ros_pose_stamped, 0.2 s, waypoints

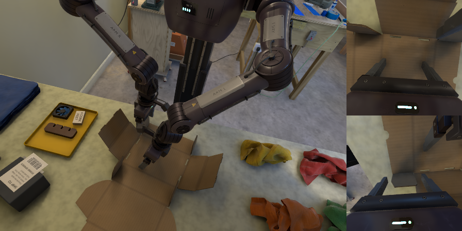R 372 -84 52, 0 0 -100, 100 -5 0, 94. L 496 -12 18, -1 -34 -94, -100 5 0, 100. Base. Camera 897 148 741, -66 -15 -74, -34 93 12
right_pose: {position: {x: 0.3718, y: -0.0837, z: 0.0522}, orientation: {x: 0.724, y: 0.690, z: 0.000, w: 0.000}}
right_gripper: {position: 0.0937}
left_pose: {position: {x: 0.4958, y: -0.0119, z: 0.0176}, orientation: {x: 0.680, y: -0.712, z: 0.121, w: 0.126}}
left_gripper: {position: 0.0996}
base: {forward: 0.0000, left: 0.0000, turn_left: 0.000}

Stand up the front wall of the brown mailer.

right_pose: {position: {x: 0.3806, y: -0.0851, z: 0.0429}, orientation: {x: 0.724, y: 0.690, z: 0.001, w: 0.000}}
left_pose: {position: {x: 0.4948, y: -0.0115, z: 0.0072}, orientation: {x: 0.681, y: -0.712, z: 0.120, w: 0.123}}
base: {forward: 0.0000, left: 0.0001, turn_left: 0.000}
